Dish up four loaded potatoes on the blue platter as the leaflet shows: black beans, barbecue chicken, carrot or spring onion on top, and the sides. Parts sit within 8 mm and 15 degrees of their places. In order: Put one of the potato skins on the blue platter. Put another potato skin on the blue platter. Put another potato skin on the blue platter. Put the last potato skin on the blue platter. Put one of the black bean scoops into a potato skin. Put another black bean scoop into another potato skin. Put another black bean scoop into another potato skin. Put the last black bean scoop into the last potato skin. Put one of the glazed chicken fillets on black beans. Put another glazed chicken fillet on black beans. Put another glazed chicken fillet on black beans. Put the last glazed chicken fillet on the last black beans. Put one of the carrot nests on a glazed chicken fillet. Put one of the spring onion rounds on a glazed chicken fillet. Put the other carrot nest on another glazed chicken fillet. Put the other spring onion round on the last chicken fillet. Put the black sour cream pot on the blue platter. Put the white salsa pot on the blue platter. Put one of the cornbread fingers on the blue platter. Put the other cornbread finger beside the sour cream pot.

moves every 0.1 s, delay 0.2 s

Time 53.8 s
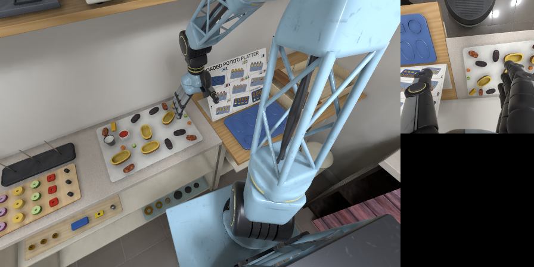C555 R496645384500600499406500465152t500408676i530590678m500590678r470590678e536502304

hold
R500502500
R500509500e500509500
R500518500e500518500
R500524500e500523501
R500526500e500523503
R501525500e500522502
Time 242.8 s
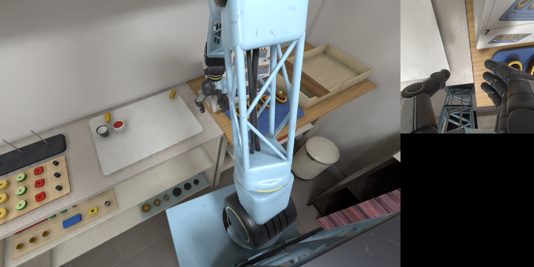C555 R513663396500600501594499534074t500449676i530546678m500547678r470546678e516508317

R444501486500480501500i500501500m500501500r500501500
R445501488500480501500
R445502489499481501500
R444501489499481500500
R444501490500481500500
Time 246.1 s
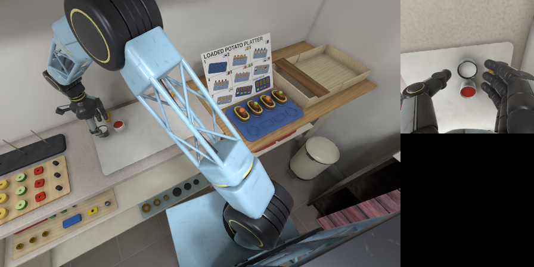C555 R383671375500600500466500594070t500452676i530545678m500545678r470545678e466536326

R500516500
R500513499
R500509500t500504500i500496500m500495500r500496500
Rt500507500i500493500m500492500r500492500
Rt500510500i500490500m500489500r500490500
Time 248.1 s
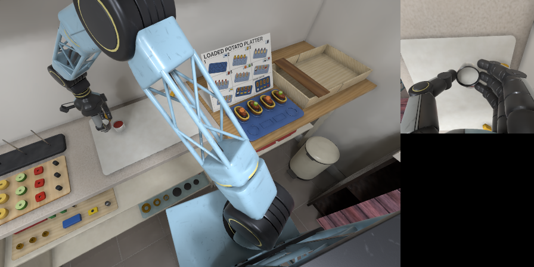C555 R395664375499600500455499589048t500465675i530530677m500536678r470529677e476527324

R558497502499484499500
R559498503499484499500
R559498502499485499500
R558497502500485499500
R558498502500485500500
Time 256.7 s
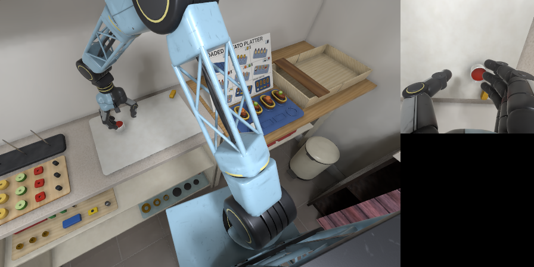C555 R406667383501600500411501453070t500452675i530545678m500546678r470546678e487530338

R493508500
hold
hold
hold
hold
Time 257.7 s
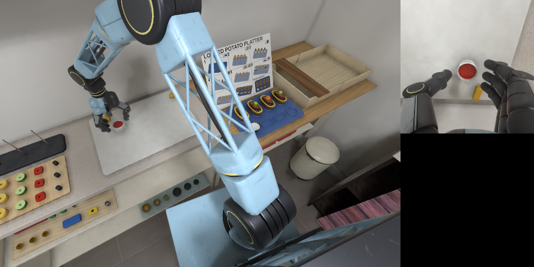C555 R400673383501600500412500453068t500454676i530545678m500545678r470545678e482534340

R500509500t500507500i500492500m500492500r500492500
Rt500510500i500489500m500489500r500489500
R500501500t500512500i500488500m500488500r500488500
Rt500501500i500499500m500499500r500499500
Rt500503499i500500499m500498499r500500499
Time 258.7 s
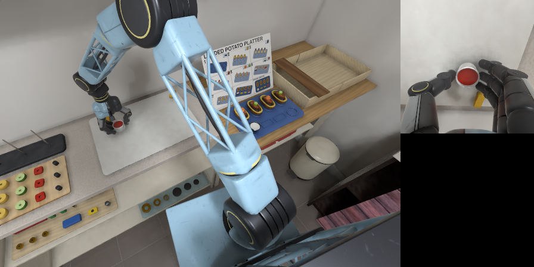C555 R400678383500600500412500453048t500464675i530532677m500536678r470532677e481536342

R501491500t500506499i500498500m500492499r500498500
R502482500t500506499m500491499
R509472501
R519468502
R535472504t500506499i500499500m500490498r500499500
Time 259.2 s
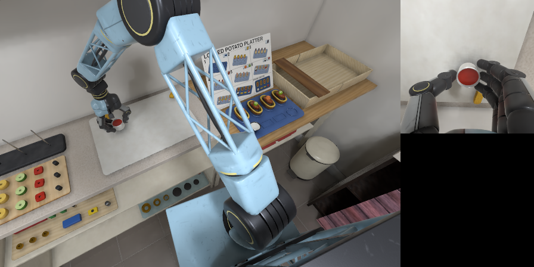C555 R401672383500600500412500453048t500466675i530529677m500536679r470529677e484533340

R549480506
R557489507
R559494508
R559497507
R560498507
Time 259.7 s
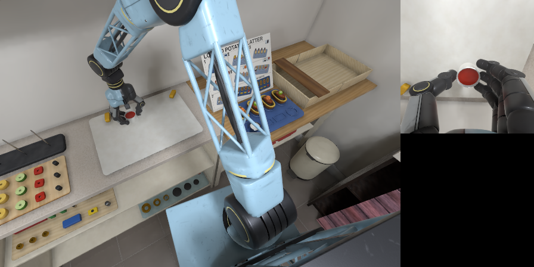C555 R422663385500600500412500453047t500466676i530528677m500536679r470528677e497523335

R560498507
R559498508
R558498508
R559498507
R559498507
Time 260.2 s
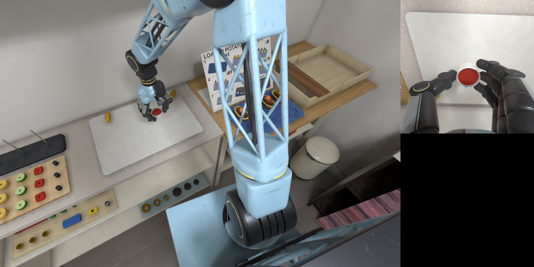C555 R453662389500600500412500453047t500466676i530528677m500536679r470528677e514515330

R559498507
R559498507
R559498507
R559498507
R559498508
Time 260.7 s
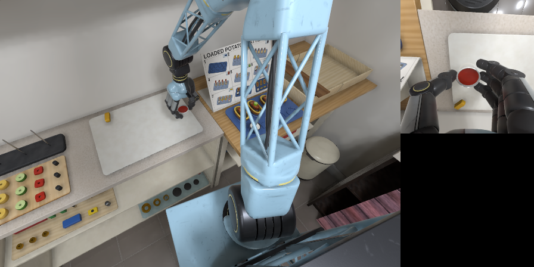C555 R487661393500600500412500453047t500466676i530528677m500536679r470528677e530509323

R559498507
R560498507
R560498507
R559498507
R558498507
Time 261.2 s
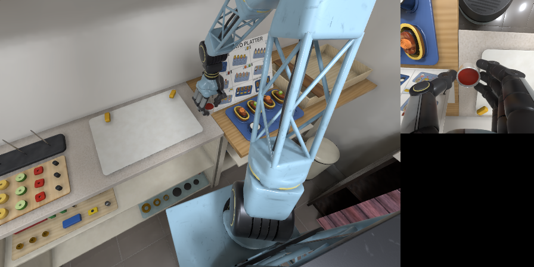C555 R518660397499600500412500453047t500466676i530528677m500536679r470528677e541507319

R559498507
R559498507
R559498507
R559498507500499499500
R559498507
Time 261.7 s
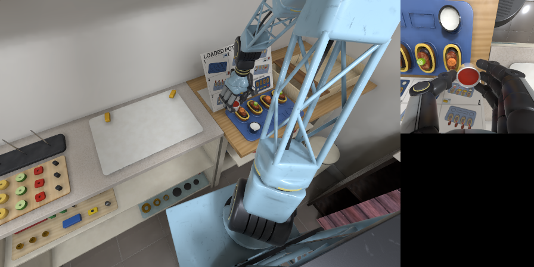C555 R548659401499600500412499453047t500466676i530528677m500536679r470528677e551508318

R559498507
R559498507
R559498507i500499500m500489498r500499500
R559498507
R559498507
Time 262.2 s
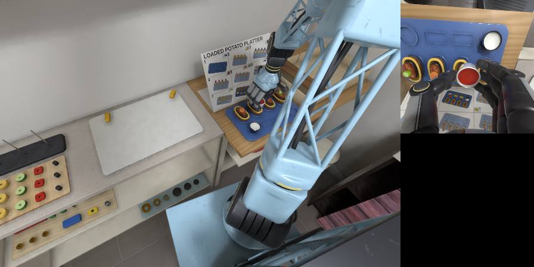C555 R576658404500600500412499452047t500466676i530528677m500536679r470528677e560510319

R559498507
R559499507
R557500507
R551502506
R542504505
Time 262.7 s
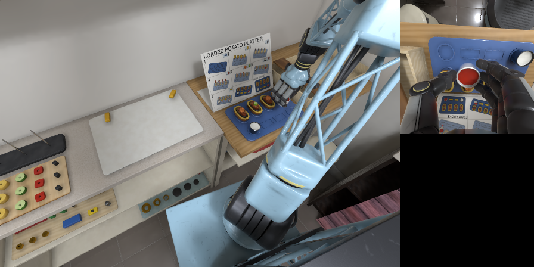C555 R609658408499600500412499452047t500466676i530527677m500536679r470527677e576516324

R530506504
R519507502
R509505501
hold
hold
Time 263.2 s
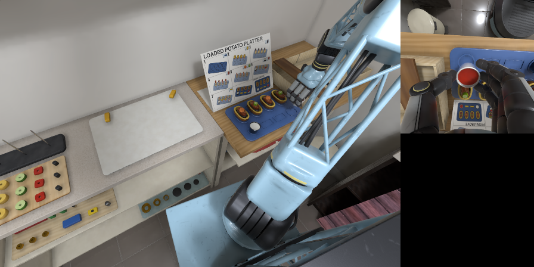C555 R623661410500600500412500453047t500466676i530527677m500536679r470527677e583520326

hold
hold
R500505501
R500512501
R501521502
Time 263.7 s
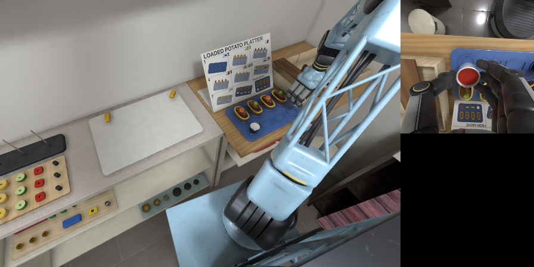C555 R624661410500600500412500453047t500466676i530527677m500536679r470527677e584521327

R501526501
R501526501
R500523500
R500516500
R500510500t500505499m500492498
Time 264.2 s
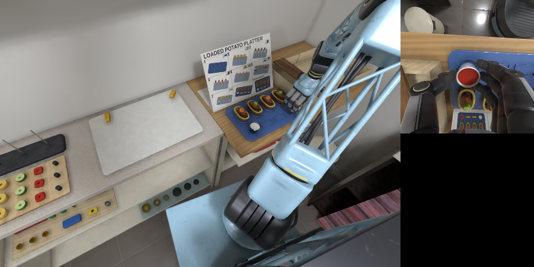C555 R624674410500600500412500453047t500466676i530527677m500536679r470527677e588526332

R500505500t500502500m500497500
R499503500t500499500m500501500
Ri500501500r500501500
Rt500499500i500502500m500501500r500502500
Rt500499500m500501500
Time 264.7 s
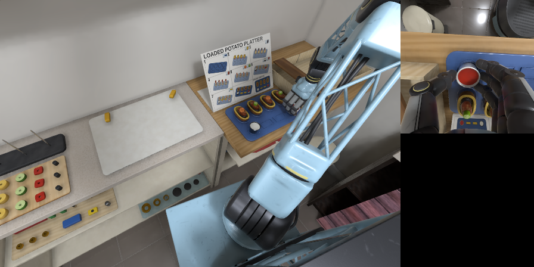C555 R624677411500600500412500453050t500464676i530527677m500538679r470527677e589527334

Rt500497500i500504500m500503500r500504500
Rt500493499i500509500m500506499r500509500
Rt500491500i500512501m500507500r500512501
Rt500494500i500510501m500504500
Rm500500499r500506500
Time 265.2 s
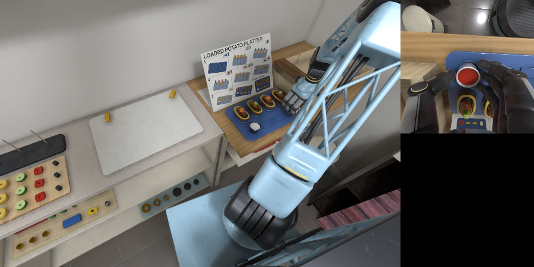C555 R624677411500600500412500453061t500459676i530535678m500543678r470536678e589527334

R500498500i500503500m500498499r500503500
R500491500
R499483499
R494473498
R486468496500502500500t500502500i500498500m500499500r500498500
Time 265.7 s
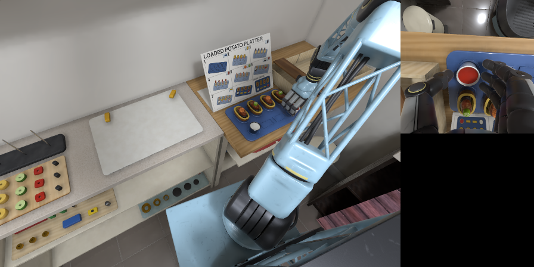C555 R624675410500600500412500453063t500456676i530542678m500542678r470541678e588527333

R470472492500504500500t500505500i500494500m500495500r500495500
R455480489500506500500t500509500i500495500m500492500
R447489487500506501500t500505500i500495500m500490500r500495500
R445495486500507501500t500505500i500495500m500495500r500495500
R446500485500507501500t500504500i500495500m500496500r500495500
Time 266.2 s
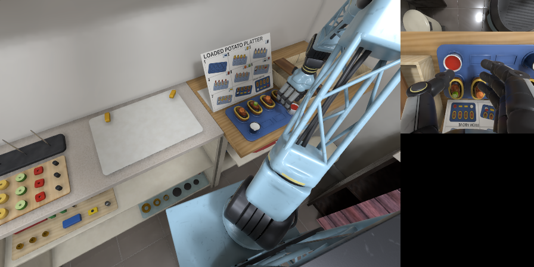C555 R610662407500600501409501458053t500461676i530537678m500537678r470538678e578518325

R445501486500507501500i500499500m500500501r500499500
R444501486500507502500t500506499i500498500m500497500r500498500
R445501487500507502500t500501500i500499500m500499500r500499500
R445501488500506501500t500503499i500497499m500498499r500497499
R444502490500506501500t500499500i500499500m500499500r500499500
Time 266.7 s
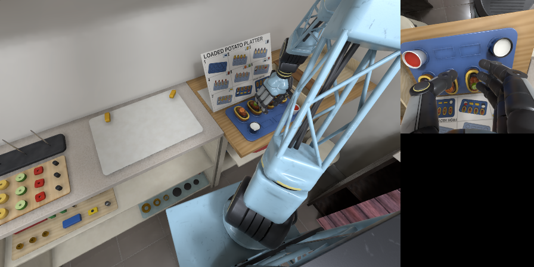C555 R581662400499600502405500470042t500467676i530533678m500532678r470533678e564510319

R443502493500507501500m500501500
R443501496500507501500m500501500
R443501500500507502500
R443502503500507502500
R445502508500507501500
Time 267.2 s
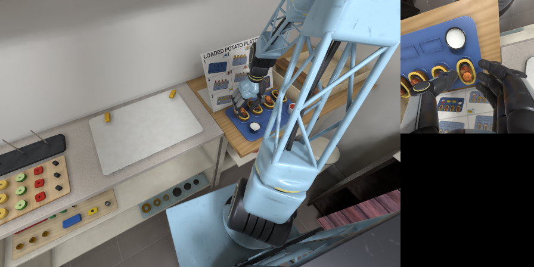C555 R552662396499600502402499482042t500467675i530532678m500532678r470532678e552507316

R445501512500506501500
R445501515501506501500
R447501519501507501500
R448501522501507501500
R449502526500507502500e478510522
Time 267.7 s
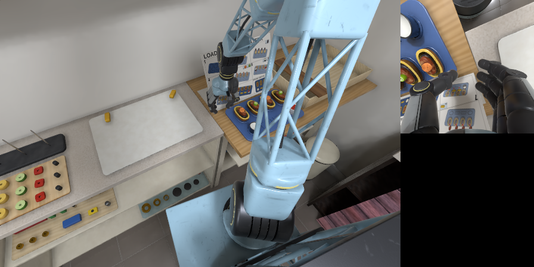C555 R521663402498600503400498496042t500466675i530532678m500532678r470532678e540509323

R451501529501507502500
R452501531501507501500
R454501532501506500500
R455501534501506501500
R455501534501507501500
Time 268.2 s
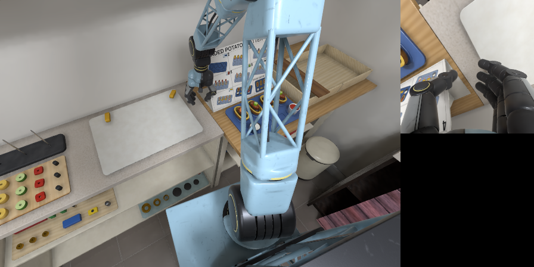C555 R495664417498600504400498509042t500466675i530532678m500532678r470532678e528516335

R455501534501507501500
R454502534501507500500
R455504533501507500500
R461506530501506500500
R468508525501505501500
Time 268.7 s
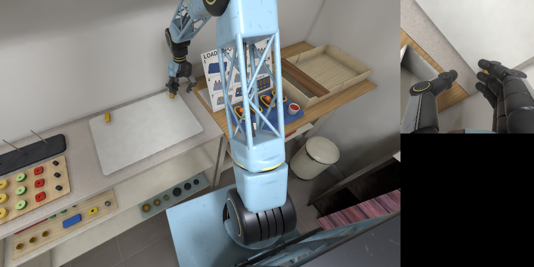C555 R474665434498600504402497520042t500466675i530532678m500532678r470532678e517524346

R478510517501503501500
R487511509
R495508503
hold
hold
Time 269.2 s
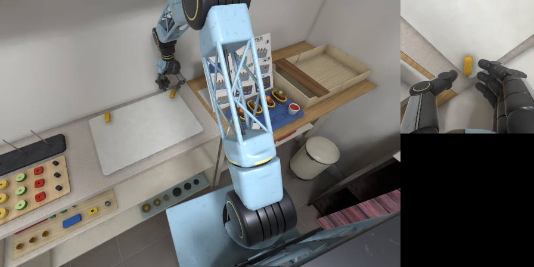C555 R461670443498600505403497526042t500466675i530532678m500532678r470532678e508535355

hold
R500500500500501500500
hold
R500500500500500500500
hold
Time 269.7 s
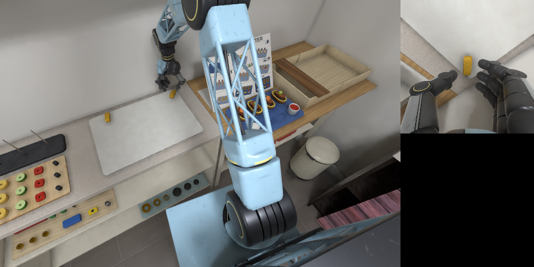C555 R461670443498600505404497527042t500466675i530532678m500532678r470532678e508535355

R500501500t500501500i500498500m500499500r500498500
R500507500t500500501i500499500m500500501r500499500
R499514500500501500500t500503500i500498500m500499500r500498500
R500521500t500501500
R500524499500501500500t500504500i500496500m500495500r500496500
R500519500t500506500i500493500m500492500r500493500
R500513500t500510500i500490500m500490500r500490500
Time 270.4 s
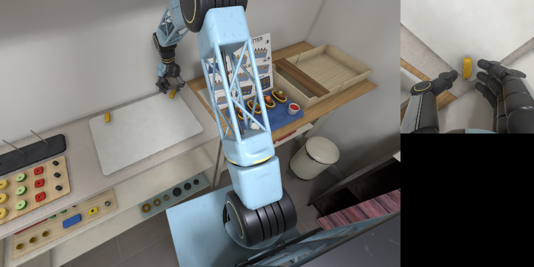C555 R461675443498600505404497527040t500468676i530530678m500531678r470530678e507537357

Rt500511500i500490500m500489500r500489500
R501502500t500503500i500499500m500499500r500499500
Rt500505498i500498499m500497499r500498499
Rt500507497i500498498m500496498r500498498
R500500500t500506498i500497499r500497499
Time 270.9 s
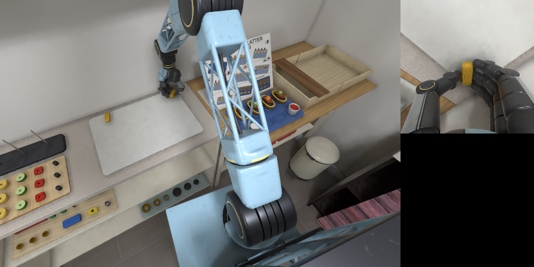C555 R461681443498600505404497528021t500477676i530520678m500521679r470520678e506540360

Rt500506498i500497499m500494498r500497499
hold
hold
R500491499m500495499
R501481498
R506471494500501500500
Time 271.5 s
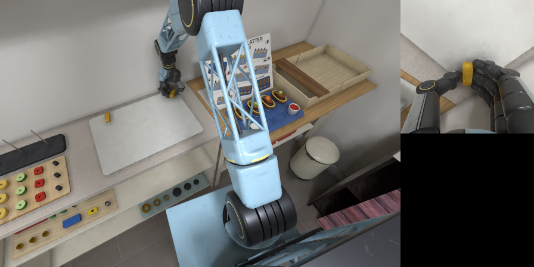C555 R461681443498600505404497528020t500478675i530519677m500521678r470519677e506539359

R514469487500503500500
R525473476500505500500
R535480465499507500500
R541488460499508500500
R542493459499508500500
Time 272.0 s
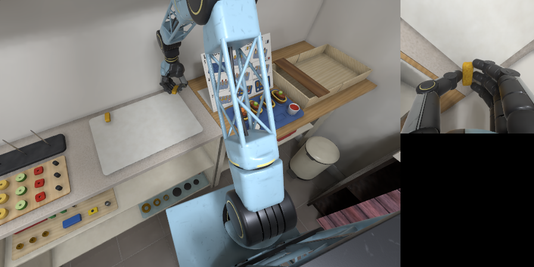C555 R470667434498600505406497534020t500478675i530519677m500521678r470519677e512527347

R543497458499508500500
R542498458499508500500
R544498460499508499500
R545498462499509499500
R547498464499509500500
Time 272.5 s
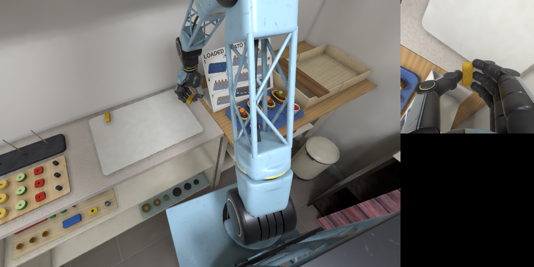C555 R493665412499600506412496547020t500478675i530519677m500521678r470519677e522514331

R549498467499508500500
R551497471500508499500
R553498475499508499500
R555498479499508500500
R557498484499508500500
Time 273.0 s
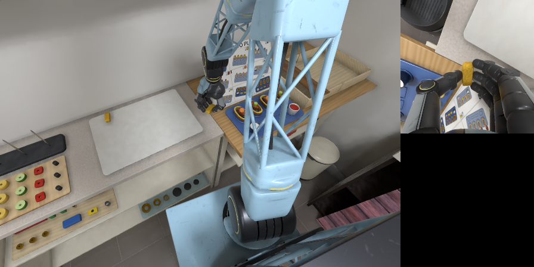C555 R518664396500600506420496560020t500478675i530519677m500521678r470519677e532507317

R558497489500509499500
R558497493500509499500
R559498498499508499500
R560498502499508500500
R559498506500508499500
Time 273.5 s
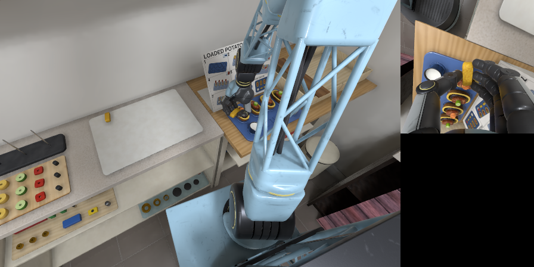C555 R548662391500600506430496571020t500478675i530519677m500521678r470519677e540505312

R559497509500508499500
R558498511500508499500
R558499512500509499500
R558499512500509499500
R557499511500508499500
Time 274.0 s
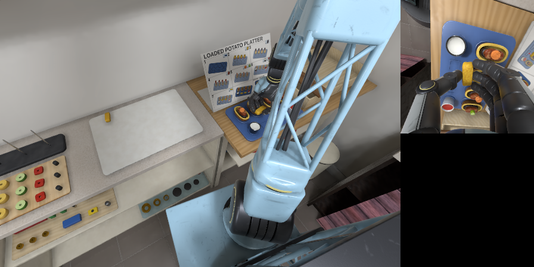C555 R576662394501600505440496580020t500478675i530519677m500521678r470519677e548507316

R551501510500507500500
R542503509500506500500
R529506506500504499500
R519508504501503499500
R509506502
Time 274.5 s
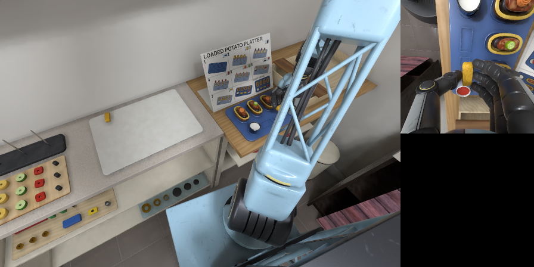C555 R603663400501600504451497587020t500478675i530519677m500521678r470519677e559512325

hold
hold
hold
hold
R499505499
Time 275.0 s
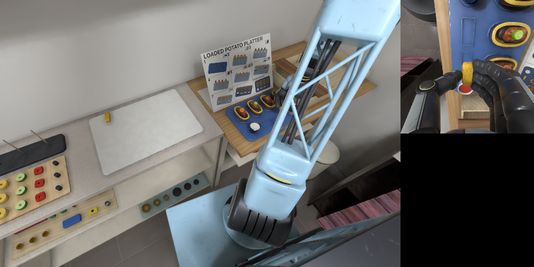C555 R605664400502600505453496588020t500478675i530519677m500521678r470519677e561513327

R498512498
R498520499500501500500
R498525499500502500500
R499526499
R500522499
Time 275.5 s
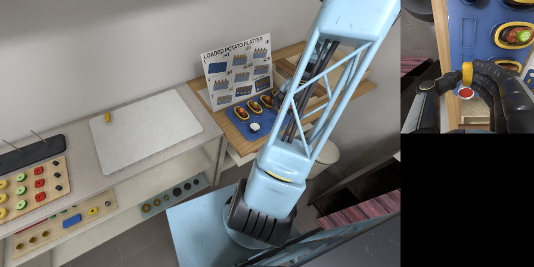C555 R605670400502600505453497588020t500478675i530519677m500521678r470519677e561515329

R500516500
R500510500t500503500i500498500r500498500
R500505500t500501500i500499500m500498500r500499500
R500502500t500499500i500501500m500501500r500501500
hold
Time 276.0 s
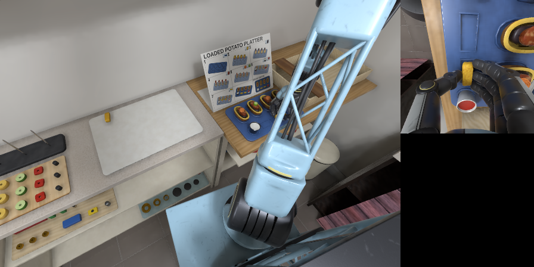C555 R605679400502600505454497589020t500478675i530519677m500521678r470519677e564519335

Ri500502500m500501500r500502500
Rt500499500i500502500m500501500
Rt500497500i500504500m500503500r500503500
Rt500494500i500505500m500506500r500505500
Rt500495500i500505500m500504499r500505500
